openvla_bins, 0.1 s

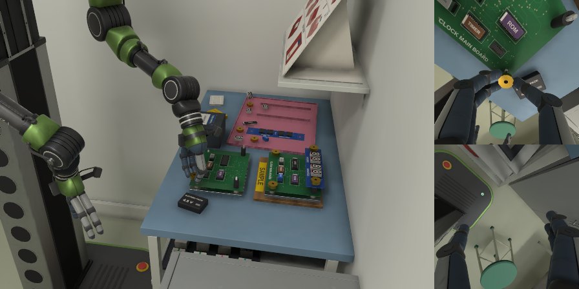R -343 201 1066, 22 91 34, 60 15 -79, 126, tips 0 -75 146, 12 74 147, -12 74 147. L -62 82 1129, -1 86 51, 48 45 -75, 17, tips 0 18 145, 12 -16 147, -12 -15 146. Base. Camera 1503, 2 -86 -51

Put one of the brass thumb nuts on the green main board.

128 128 128 128 128 128 255 128 128 128 128 128 128 128 128 128 130 129 130 132 127 129 4 128 128 128 128 128 128 128 128 128 128 128 128
